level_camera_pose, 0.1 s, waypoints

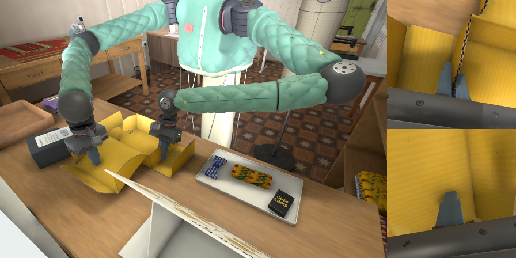R -328 483 480, -1 100 -2, -50 -2 -86, 0. L -117 520 544, -18 94 -30, -86 0 51, 3. Base. Camera 1390, 0 59 81, 100 0 0
R418621370499600498450498414000 L471630386482594470414500551003 B500500500

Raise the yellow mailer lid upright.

R420611376495600492451490413000 L471632386483595472414500551000
